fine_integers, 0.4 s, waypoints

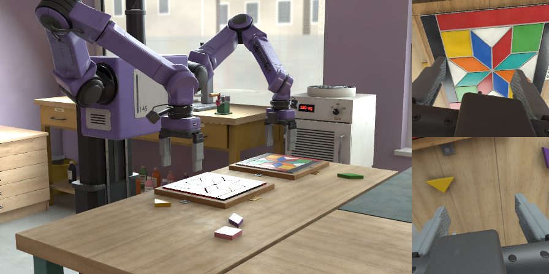R 402 -212 131, 0 0 -100, 100 -1 0, 94. L 377 345 92, 0 0 -100, -96 27 0, 94. Base. Camera 1298 -1292 445, -59 79 -17, 80 60 -1
40234,-21190,13109,-22302,-22095,-40,9400,37691,34533,9169,18922,-25037,-21,9399,0,0,0

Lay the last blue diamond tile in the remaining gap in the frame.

done
